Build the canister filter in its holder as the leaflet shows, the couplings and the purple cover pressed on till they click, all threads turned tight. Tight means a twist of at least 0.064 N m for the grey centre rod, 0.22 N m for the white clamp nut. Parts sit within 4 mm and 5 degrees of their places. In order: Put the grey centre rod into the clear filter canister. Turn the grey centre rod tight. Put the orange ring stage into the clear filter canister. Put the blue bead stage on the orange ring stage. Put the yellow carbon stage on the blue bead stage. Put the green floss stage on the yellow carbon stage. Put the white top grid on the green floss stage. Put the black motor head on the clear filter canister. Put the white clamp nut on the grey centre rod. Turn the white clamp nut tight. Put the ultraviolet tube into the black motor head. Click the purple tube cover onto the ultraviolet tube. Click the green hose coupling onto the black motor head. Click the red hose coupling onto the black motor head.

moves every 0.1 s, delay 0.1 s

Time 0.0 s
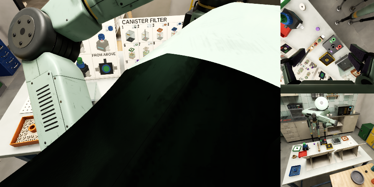C550 R534559318500600500441500420120e452536312 E446550

hold
E509499
E533496
E566492
E601488
E627485
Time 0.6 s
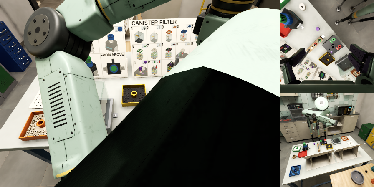C549 R543559314500600500433500426120e460536316 E452549

E640484
E636484
E618486
E587490
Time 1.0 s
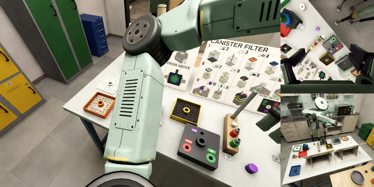C545 R580561279500600500404500471120e511537323 E483546

hold
hold
hold
hold
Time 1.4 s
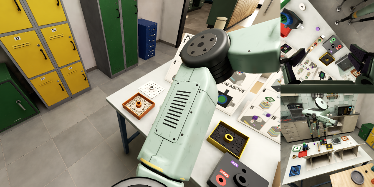C543 R592562252500600500400500500120e538538315 E500544

hold
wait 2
R500499500
R500494500e500494500
R500489500e500489500
